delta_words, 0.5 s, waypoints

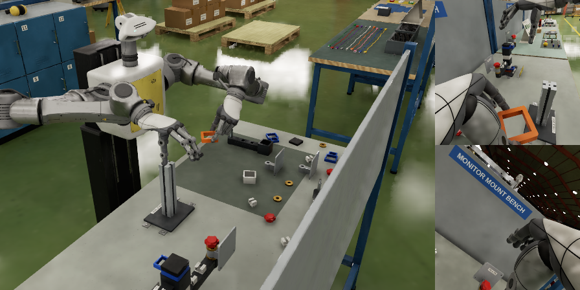R -95 595 971, 35 89 -28, 77 -45 -45, 104, tips 9 -10 133, 25 112 135, 6 113 135, -11 113 131. L -8 675 1254, -50 87 -4, -12 -2 99, 36, tips 12 -13 134, 16 -81 135, 7 -48 68, -11 -47 60. Base. Camera 940, 1 50 87, 100 -1 0

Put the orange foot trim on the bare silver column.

R right 0 tipaway 0t500500500i500500500m500500500r500500500 L left 140 down 20 near 129 cw 34 close 16t500478497i502522495m500500500r500501500
